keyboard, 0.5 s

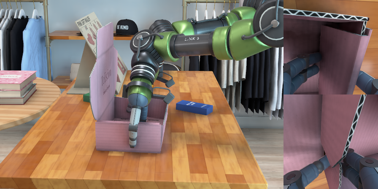R -24 386 1224, -38 88 -28, 4 -28 -96, 0, tips 0 -5 144, 12 10 147, -12 7 146. L -18 393 997, -12 99 -11, -12 -12 -99, 30, tips 0 23 144, 12 -22 145, -12 -26 146. Base. Camera 422, 0 27 96, 100 0 0

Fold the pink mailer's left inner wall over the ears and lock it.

L> x21 thumb 0 -6 -3 index 0 5 -1 middle 0 5 -1
